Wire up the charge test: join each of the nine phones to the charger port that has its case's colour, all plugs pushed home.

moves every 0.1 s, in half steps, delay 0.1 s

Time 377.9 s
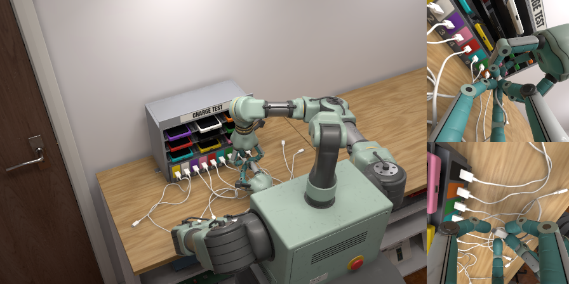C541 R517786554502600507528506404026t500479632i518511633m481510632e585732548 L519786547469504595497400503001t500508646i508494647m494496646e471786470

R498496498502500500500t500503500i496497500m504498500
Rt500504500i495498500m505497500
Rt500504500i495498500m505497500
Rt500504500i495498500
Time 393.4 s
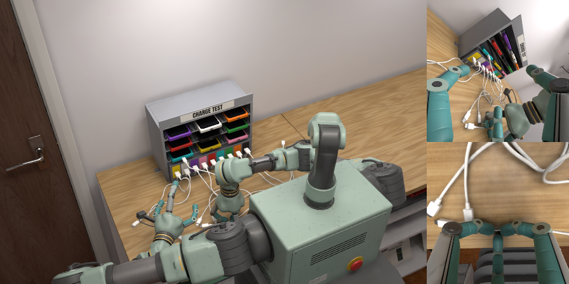C541 R502813508500600499599500486009t500486630i510506630m490506630e567763533 L461778504518500598500400500110t500563647i554469647m446469646e412740401

Rt500501501i500500501
Rt500504500i497498499m504498499
Rt500507497i491495494m509495494
Rt500508496i490494493m510494493
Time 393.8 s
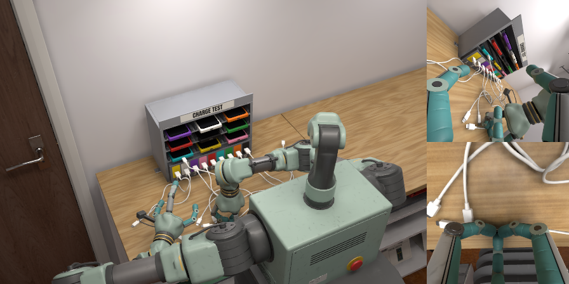C541 R502813508500600499599500486003t500489630i507504629m493504629e567763533 L461778504518500598500400500110t500563647i554469647m446469646e412740401

Rt500507496m509495494
Rt500498504i502502504m497502505
Rt500501504i499500504m501500504
hold
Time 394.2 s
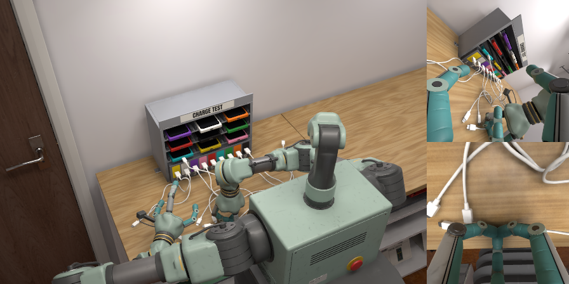C541 R502813508500600499599500486000t500491630i507503630m494503630e567764533 L461778504518500598500400500110t500563647i554469647m446469646e412740401

Rt500503502i497499502m502499502
R502498500t500504501i496499501m503498501
Rt500505500i496498500m504498500
Rt500505500i495497500
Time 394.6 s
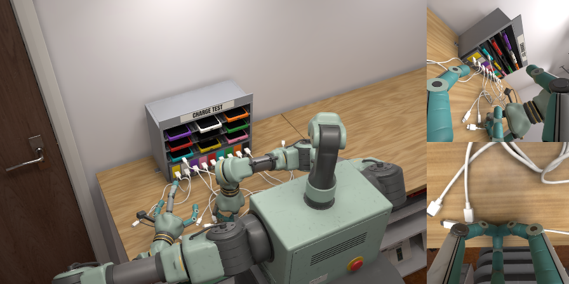C541 R502812508500600499599500486000t500493633i506503633m494504633e567763533 L461778504518500598500400500110t500563647i554469647m446469646e412740401

Rt500506499i494497499m505497499
Rt500507499m506497499
R504504499
R509504495t500507495i492495494m508495494
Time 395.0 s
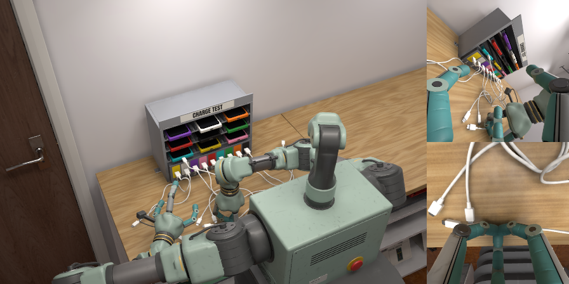C541 R502811508500600499599500486000t500494635i506504635m494504635e567763533 L461778504518500598500400500110t500563647i554469647m446469646e412740401

R515504492t500511491i486491488m513492489
R528502490t500515488i482489483m517489484
R542500488
R563498497
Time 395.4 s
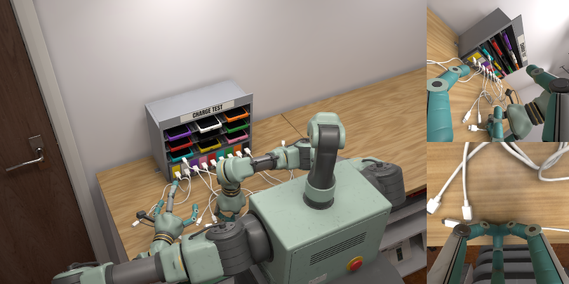C541 R504811507500600499599500486000t500494635i505503635m494503634e568762533 L460778504518500598500400500110t500563647i554469647m446469646e412740401

R577498509
R588498523
R589498529e586504520
R573498527
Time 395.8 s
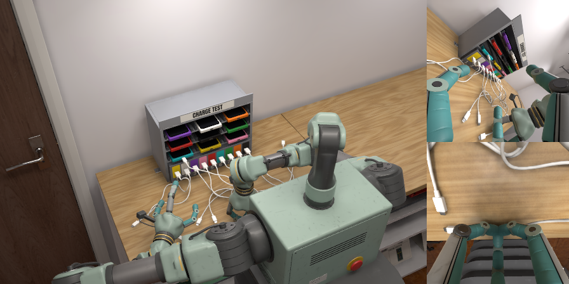C541 R515811509500600499599500486000t500494635i505503635m494504634e577762537 L461778504518500598500400500110t500563647i554469647m446469646e412740401

R556498520
R533498511
R518498505
hold
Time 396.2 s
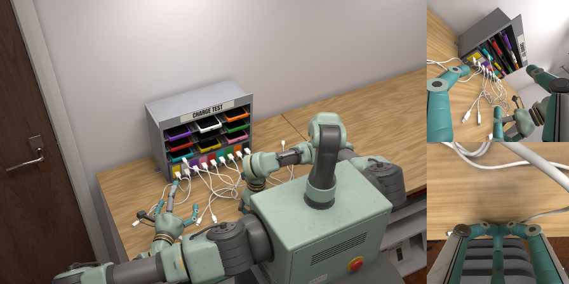C541 R523811512500600499599500486000t500494635i505503635m494504634e587762539 L461778504518500598500400500110t500563647i554469647m446469646e412740401

hold
hold
Rt500514489 L504482499t500494500i497502500m505503501
Rt500505493i491495490m508495491 L506466501t500486500i490506500m511506501
Rt500488498i509505497m491505497 L508450501i490506500m511506501
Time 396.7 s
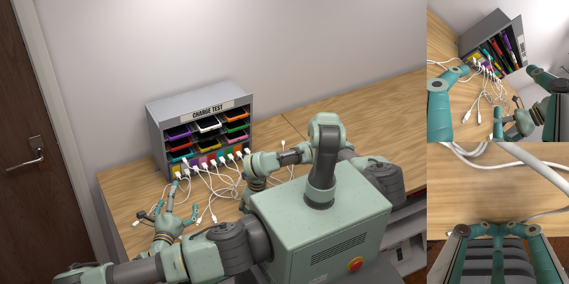C541 R524811512500600499599500486000t500494635i505503635m494504634e588762539 L461778504518500598500400500109t500562647i554469647m446469646e412740401

R502496498t500477499i521512498m479512499 L508448501498500500500i490506500m510506500
Rt500476500i522512500m479512501 L506460499i490506500m510506500
R502494498 Lt500498500i490506500m510506500
R502486498t500493499 Lt500496500i490506500m511506500
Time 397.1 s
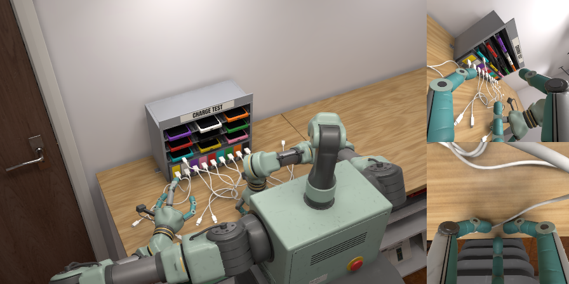C541 R524811512500600499599500486032t500475633i520512632m480512632e588762539 L461771504518501598500400501082t500550647i542476647m459476647e411737398

R500474498 Lt500490500i489506500m511506500
R496456497500496500500t500499500i501501500 Lt500488500i490506500m505503500
R487444492500488500500 Lt500488500i495503500m505503500
R467444479500470500500 Lt500492500m502501500
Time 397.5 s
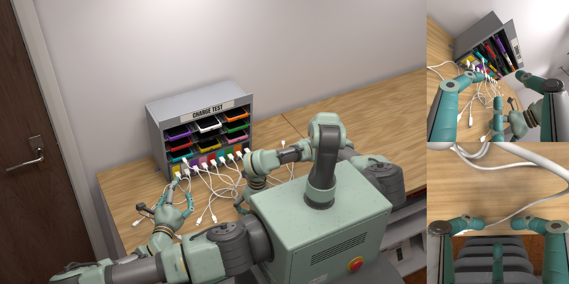C541 R524808512500600499599500487048t500468633i528516633m473516633e587759540 L461770504518501598500400501058t500541647i530483647m471483647e411736398

R442452465502450500500e422476493 Lt500490497i487508495m516509495
R420468454502432500500 Lt500496500i498501500m502501500
R408482448502424500500 Lt500491497i490506496m510506496
R420490454502434500500 Lt500500501i505497502m494497502
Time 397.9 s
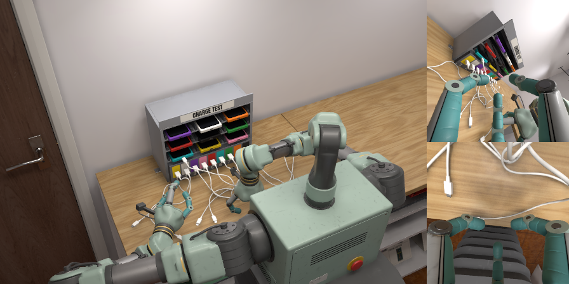C541 R516801508500600500600500509048t500468633i528516633m473516633e577754540 L461770504518501598500400501036t500530646i521488645m480488645e411736398

R440496465500448500500
R467496479
R485498490500484502500
Lm499499500
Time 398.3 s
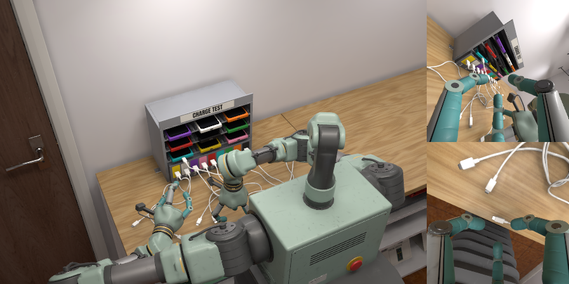C541 R505800502501600500592499539048t500468633i528516633m473516633e564755535 L461770504518501598500400501043t500529646i525486646m475486647e411736398

hold
hold
hold
R507520497500492500500t500505500i496498500m503498500
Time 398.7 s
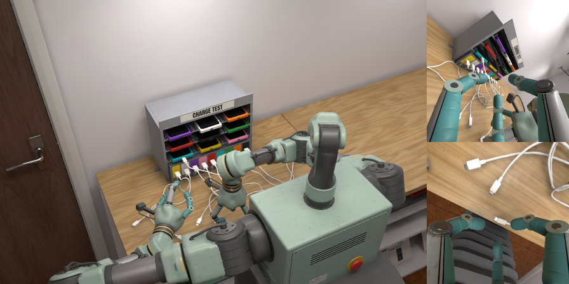C541 R504800501500600500591500542048t500468633i528516633m473516633e564756535 L461770504518501598500400501044t500530646i526485647m474485647e411736398

R510540497500484500500e513552480
R512556498500480500500i496498500m505497500
R510556497500480500500t500505500i496497500m505497500
R508546497t500506500i496497500m505497500
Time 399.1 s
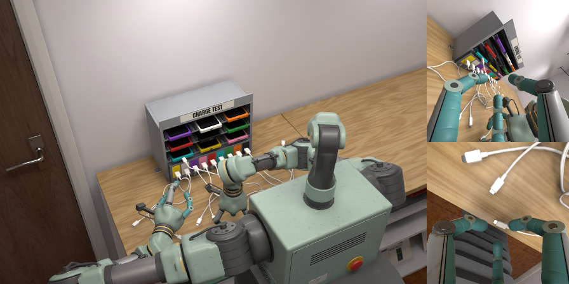C541 R505806501500600500587500548039t500472633i524514633m476514633e565761533 L461770504518501598500400501044t500530646i526485647m474485647e411736398

R507534497i496498500m505497500
R504522499t500504500i495498500m505497500
R502514498t500503500i495498500m505497500
Ri496497500m505497500
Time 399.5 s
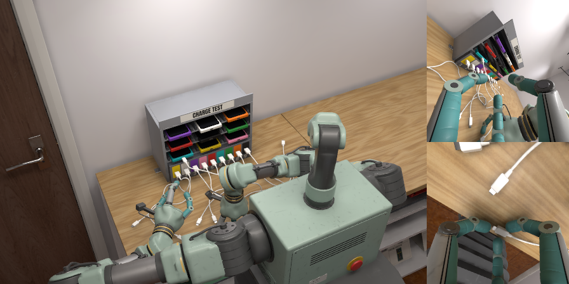C541 R505812501500600500585500552027t500478633i519511633m482510633e567768530 L461770504518501598500400501044t500530646i526485647m474485647e411736398

Rt500503500i496497500m505497500
Rt500504500i496497500m505497500
Rt500504500i495498500m505497500
Rt500504500i495498500m505497500
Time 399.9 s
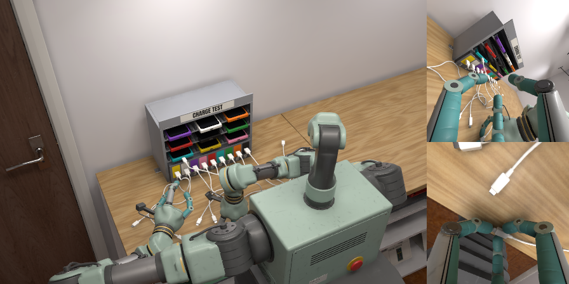C541 R505813501500600500585500552016t500483633i515508633m488507633e567769529 L461770504518501598500400501044t500530646i526485647m474485647e411736398

R502500500t500500499i498499499m502499499
Rt500502497i495497496m505497496
Rt500505496i492496493m509496493
Ri491495493m510495493
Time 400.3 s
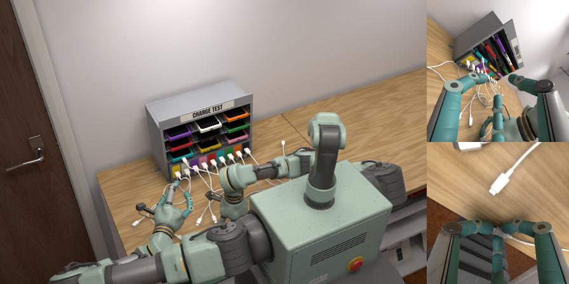C541 R505813501500600500585500552015t500483632i514507633m488506633e567769529 L461770504518501598500400501044t500530646i526485647m474485647e411736398

Ri491496494
Ri492497496m508497495
hold
hold
R502492498
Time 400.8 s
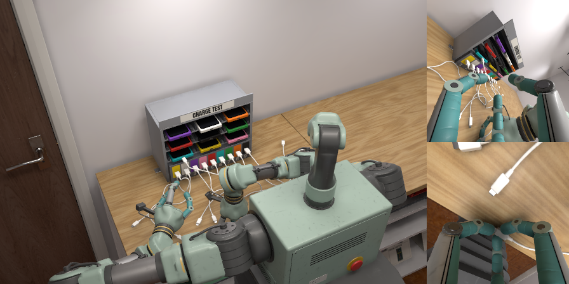C541 R505813501500600500585500552012t500485631i513506631m489505632e568769529 L461770504518501598500400501044t500530646i526485647m474485647e411736398

R502482498
R502462500500502500500
R502442502500508500500
R502430512500522500500i491498495
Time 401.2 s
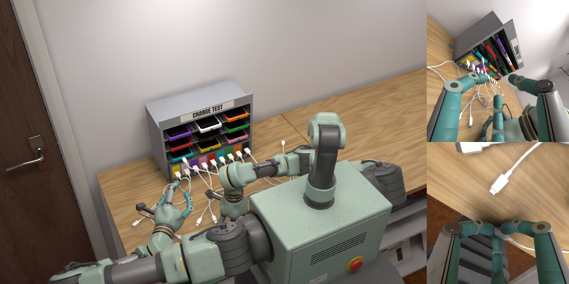C541 R505810501500600500586500552012t500485631i513506632m489505632e567767530 L461770504518501598500400501044t500530646i526485647m474485647e411736398

R503430523500544500500e495430534
R503436535500566500500e503430535
R502444545500584500500e509432534
R501450553500596500500e512432532
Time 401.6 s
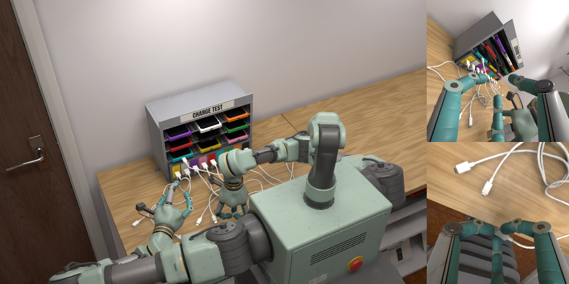C541 R505799505500600500595500530012t500485631i513506631m489505632e566756536 L461770504518501598500400501044t500530646i526485647m474485647e411736398

R500452555500602500500e514432530
R500454557500604500500
R500454557500606500500i491499495m509498494
R500454557500606500500 L512498504
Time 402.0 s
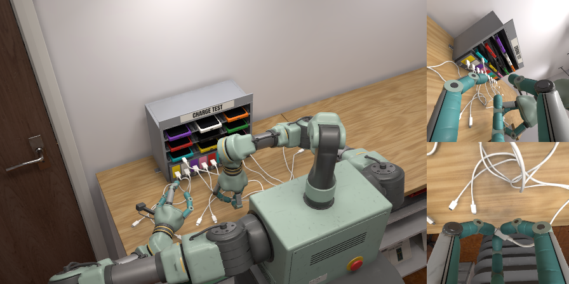C541 R505792515500600500595500469012t500485631i513506631m489505632e569742542 L461770504518501598500400501044t500530646i526485647m474485647e411736398

R500454555500606500500 L525500512
R500454557500606502500e518436517 L555504526
R502454555500606502500e512442512 L587508541
R500454557500604500500 L615512555
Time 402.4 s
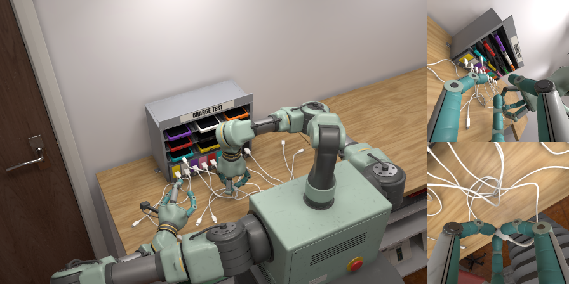C541 R504786522500600500568500427012t500485631i513507631m489505632e571734544 L465770506518501598500400501044t500530646i526485647m474485647e411738401

R500454557500604500500 L632514563e528584660
R500456555500602500500 L641514563e545592664
R501458551500598500500 L641516559500500502500e562592660
R502464543500584500500 L624512548
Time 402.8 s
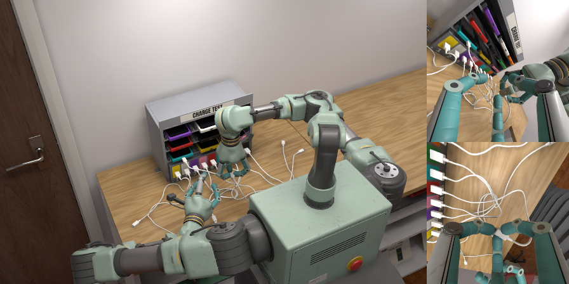C541 R504779532500600500518500402012t500485631i513507631m489505632e573724546 L485773516518501598500400501044t500530646i526485647m474485647e414750424

R501472533500564500500 L598508534
R503480521500542500500 L564504519
L535502507
hold
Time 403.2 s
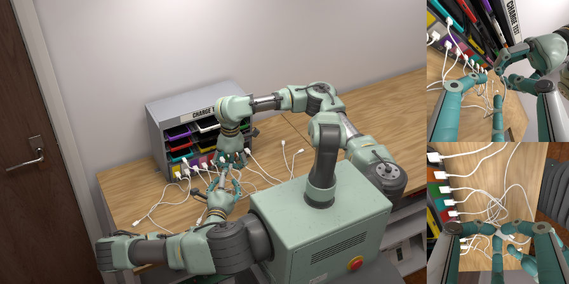C541 R504775537500600499483499401012t500486631i513507632m489505632e574717546 L500775522518501598501400501044t500530646i526485647m474485647e424762441

L506498499
Rt500502499m510498494
hold
R502498498 Lt500499500i499500500m501501500
L505492509492500503500t500495500i496502500m504503500
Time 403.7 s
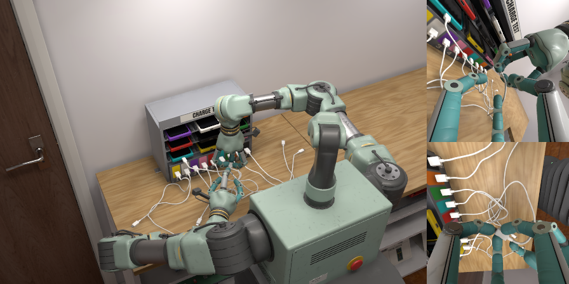C541 R504775537500600499481499402012t500486631i513507632m489505632e574716546 L501775522518501598500400501044t500530646i526485647m474485647e425763443

L507486523479498505500
L511482536471498508500t500495500i496502500m505503500
L516484545471500508500t500495500i496502500m505503500
L514490542477500507500t500495500i496502500m505502500
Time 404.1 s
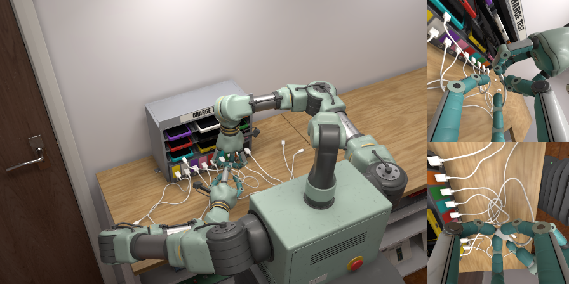C541 R504775537500600499481499402012t500485631i513507631m489505632e574716546 L502774526517511598503401511034t500524646i522487647m478488647e425760447

L511496536t500495500i496503500m505503500
L508498525t500495500i496503500m505503500
L506500517498500502500t500495500i496503500m505503500
Lt500495500i496502500m505503500
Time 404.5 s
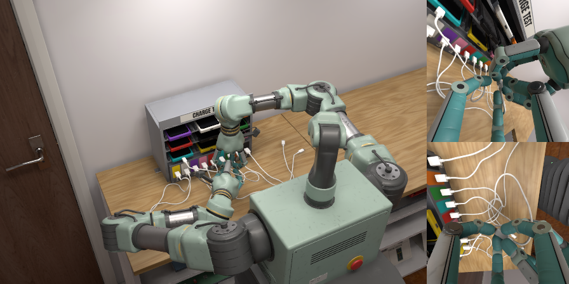C541 R504775537500600499481499402012t500485631i513507632m489505632e574716546 L503773532517519597505402519022t500518646i518490647m484491647e426756454

L503498505t500495500i495502500m505503500
Lt500495500i495502500m501501500
Lt500501500i495503500
Lt500498499i498502499m504503498
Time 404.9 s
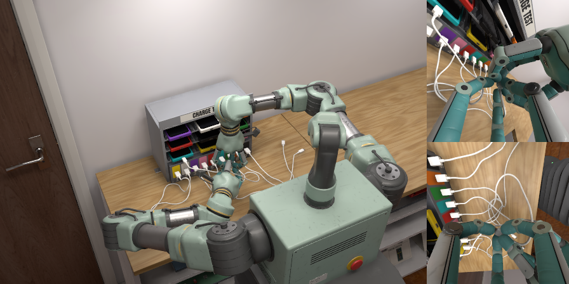C541 R504775537500600499481500402012t500485631i513507632m489505632e574716546 L503774532517520596506402519015t500514647i513492647m487492648e427756455

Lt500487493i486509491m517511490
Lt500474485i471517477m532519476
Lt500464473i462523460m539524458
Rt500501500m511499494 Lt500464472i465523461m535523460
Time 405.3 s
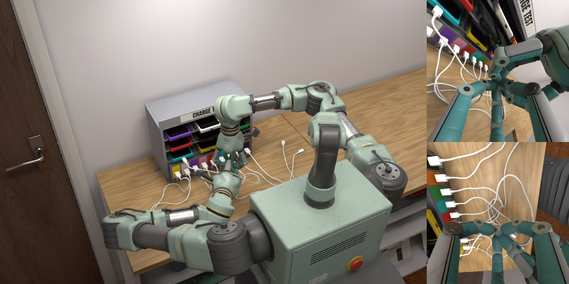C541 R504775537500600499481499402012t500486631i513507632m489505632e574716546 L503774533517520597506402519003t500512646i506494644m495494644e427756455

hold
hold
R504490503m509498494
R507480507i496499498m504499498 L500498500500498500500
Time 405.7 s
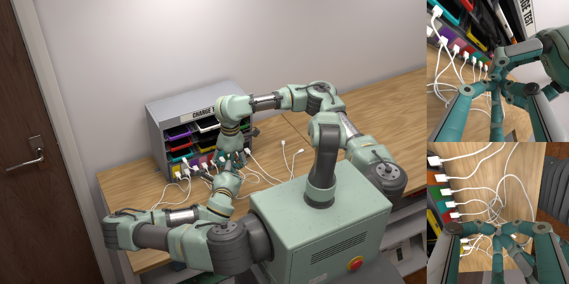C541 R504775537500600499481499402012t500485631i513507632m489506632e574716546 L503774533517520597506402519002t500511645i506493643m496494643e427756455

R524468518t500499500i500499500m499500500 L490498501502492500500
R540460528500502500500t500498500i502500500m499501500 L475500505502484500500
R559456541500512500500t500496500i503501500m500500498 L448504509506470501500i467522462
R569458552500528500500t500495500i505503500m505497494 L419504515508454499500e510536483
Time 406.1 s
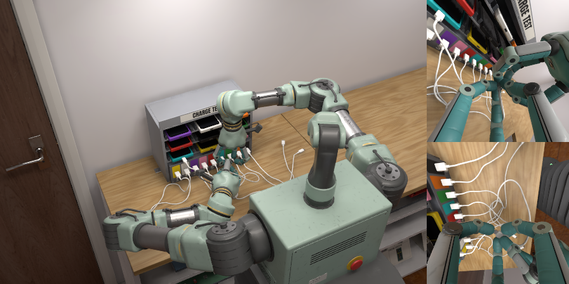C541 R507771539500600499481499402024t500484632i514507632m475513640e576714546 L502773533514518597505402518002t500512645i506495643m496494643e427756455

R564462560500550500500t500490500i509505500m508498490 L392506521510440499500
R542468557500570502500t500486502i512507500m494505495 L389500525514436498500
R521472553502582500500m490507500 L391500529514436500500
R509474550502584500500t500493500i506504500 L394500533512442500500
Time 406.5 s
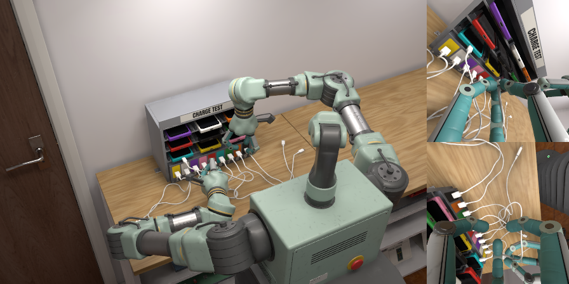C541 R515766549500600499455499411037t500472633i523513632m478512631e585708548 L485774537484513598500401513002t500511645i506494643m497494643e430763452

R504478541502572500500 L411498542510454499500
R502484529500554500500t500499499 L428498548506468499500
R502490516500532500500 L453496546504482501500
L473496536e501484522
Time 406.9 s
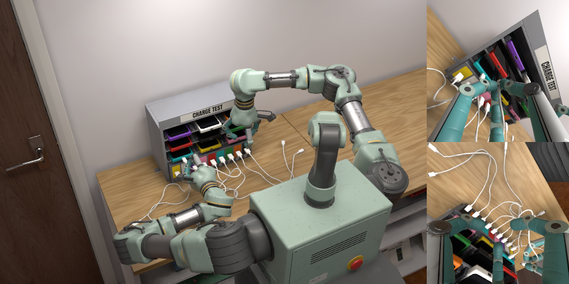C541 R516763555500600500425500434048t500468632i527515632m473516633e586703547 L470774544461508592497400507002t500511645i506494643m497494643e434769453

L487496522
hold
hold
hold
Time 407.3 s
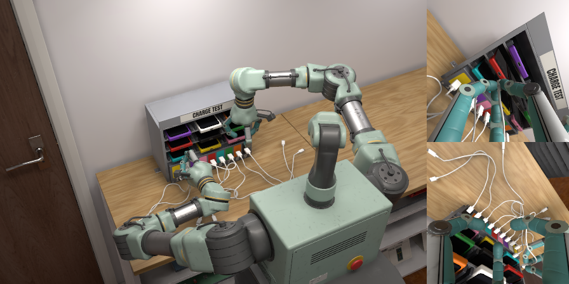C541 R516763556500600500423500437048t500468632i527515632m473516633e586702547 L468774548459507591497400507002t500511645i506494643m497494643e434767455

hold
hold
hold
hold
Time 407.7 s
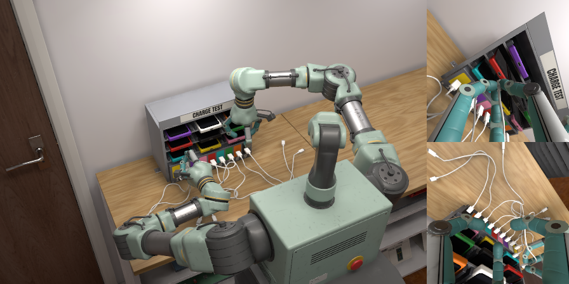C541 R516763556500600500423500437048t500468632i527515632m473516633e586702547 L468774548459507591497400507002t500511645i506494643m497494643e434767455

hold
hold
L497500508506488503500
L493502517509478505500
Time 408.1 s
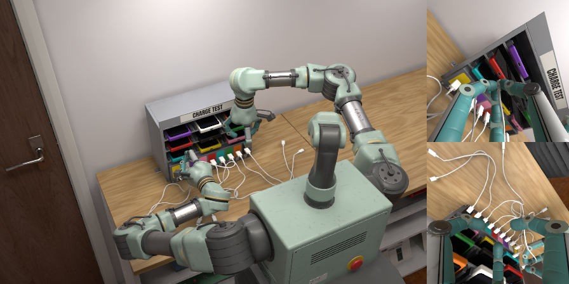C541 R516763556500600500423500437048t500468632i527515632m473516633e586702547 L468774548459507591497400507002t500511645i506494643m497494643e434767455

L493502523509476505500
L491500523
L491498519
L494498515
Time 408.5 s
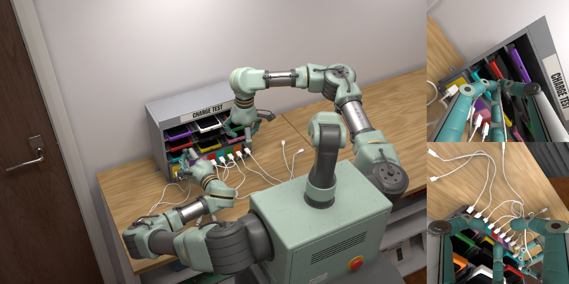C541 R516763556500600500423500437048t500468632i527515632m473516633e586702547 L466774551449502586499400502002t500511645i506494643m497494643e439771459

L492498515
L492496517
L489496521
L486496526
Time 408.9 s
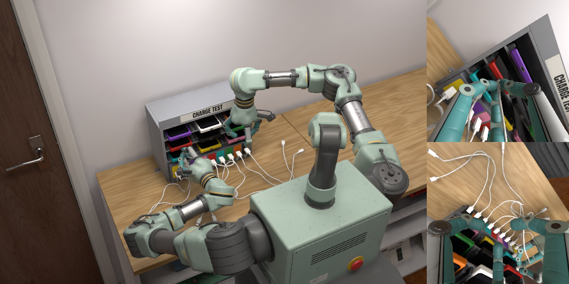C541 R516762555500600500423500437048t500468632i527515632m473516633e586702547 L465774553449502586499400502002t500511645i506494643m497493643e440770460

L483498532t500466474
L481498536
L481498536i466522463m532524463
Lt500467475
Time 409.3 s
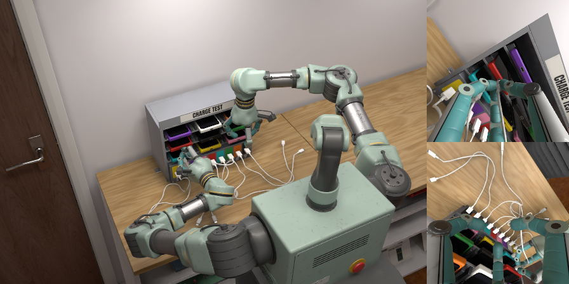C541 R516762555500600500423500437048t500468632i527515632m473516633e586703547 L465774554449502586499400502002t500510644i507494643m498493642e440770461

L489500521502500502500
L503498496504500503500t500476481i468511471m517522476
L505500491506502503500i467510471
L508500487506500503500t500509505i504487507m481501510
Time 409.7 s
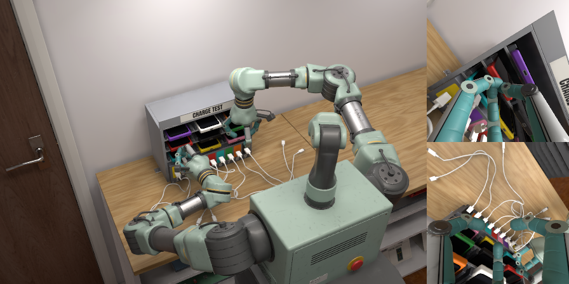C541 R516763556500600500423500437048t500468632i527515632m473516633e586703547 L463774557449500586500400500002t500504642i508506640m511495636e439769462

Lt500504505i500489507m486503510
Lt500501504m487504509
Lt500497502i495494502
Li493500500
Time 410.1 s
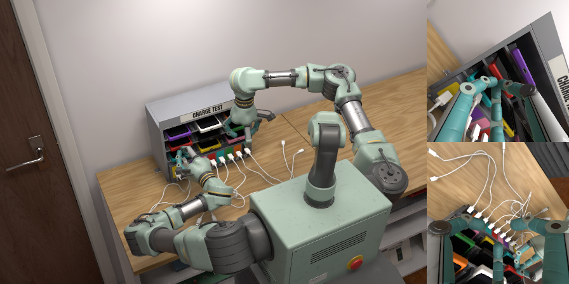C541 R516763556500600500423500437048t500468632i527515632m473516633e586702547 L464775556449498586501400499001t500507647i511496647m497494647e440770461

Lt500497500i493502499
Lt500491495i487506493m510510493
Rt500506500i496498500m504497500 Lt500488493i484508489m513512490
Rt500510500 Lt500508500i502497498m495501499
Rm504497500 Lt500534503i530481502m465484503
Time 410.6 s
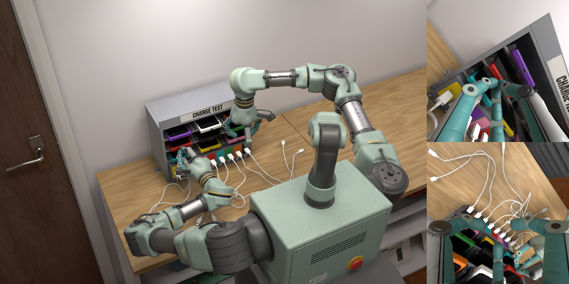C541 R516763556500600500423500437044t500470632i526515632m474515633e586702547 L464775555449498586501400499000t500506647i508497647m497494647e440770461

Ri496498500m505497500 L503496496t500553501i544473500m453477501
Ri496498500 Li542475499m452474498
Rm504498500 Lt500529496m471484496
Rt500499500i499499500m502499499 Lt500515497m487493497
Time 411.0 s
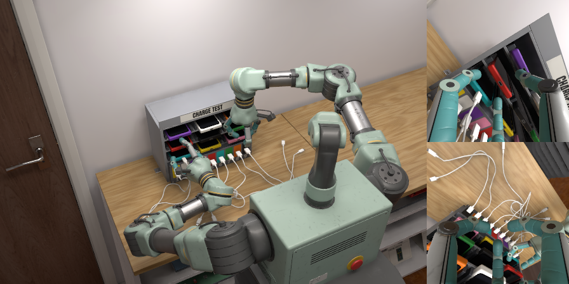C541 R516763556500600500423500437032t500478632i521512632m479512633e586702547 L464774555449498586501400498094t500555649i548473648m453473648e440770461

Rm501500500 Lt500506498
Ri498499500m502499499 Lt500501500i501499500
Ri500500501m501500500
Rt500501500i498499499m502499499
Ri499500500m500500501
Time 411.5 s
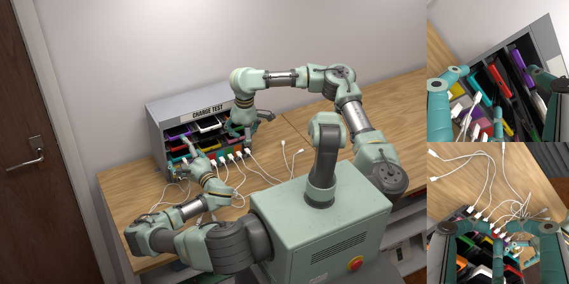C541 R516763556500600500423500437029t500477632i520511632m482511632e586702547 L464774555449498586501400498110t500563647i555468647m445469646e440770461

Rt500502500i497499499m502499499
Rt500501501i500500501m499500501 L503498494
L508498487
L516498472498500500500
R501500494500496500500 L527496455494500497500
R496510487500486500500 L540498435485500490500
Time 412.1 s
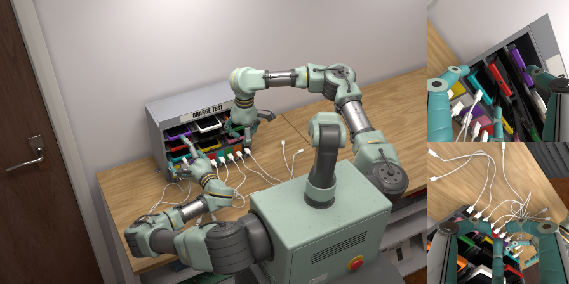C541 R516763556500600500423500437028t500478633i519511633m481511633e586702547 L465774554449498586501400499110t500563647i555468647m445469646e440771460

R490528474500470500500 L546498420476502484500
R480552457500446500500 L545498411467506479500
R472576439500424500500 L531498411466514481500e488516460
R466594426500406500500 L500498415474528484500
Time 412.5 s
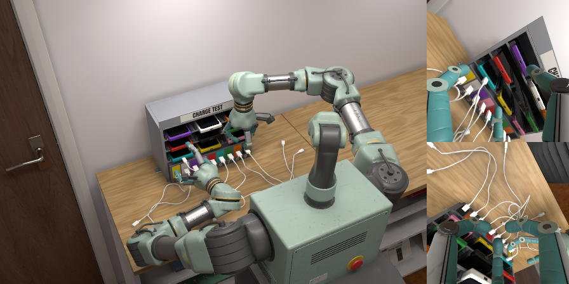C541 R514768552500600500435500424028t500478633i519511633m481511633e584709547 L472775541451514586492401512110t500563647i555468647m445469646e442778454

R461602420500398500500 L469498419485540490500
R461602420500396500500 L441496419497550493500e350364365
R461598420500400502500 L427496417507554497500e351332339
R466590426500406502500 L424496410514554498500e381338315
